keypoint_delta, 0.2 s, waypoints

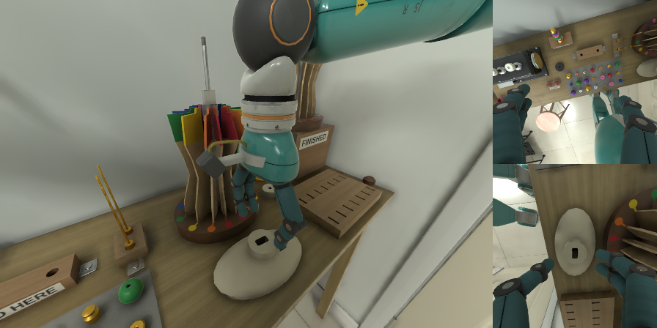R 25 195 186, 0 100 0, -55 1 84, 61, tips 0 -40 146, 12 39 146, -12 39 147. L -380 -72 24, 0 100 1, 95 0 33, 126, tips 0 75 145, 12 -74 147, -12 -74 147. Base. Head -19 27. Camera 1054, 0 45 89, 100 0 0

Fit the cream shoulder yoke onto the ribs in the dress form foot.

R501512501502500496497500504t500500500i500501500m500500500 L500500500 B500500500 E500499
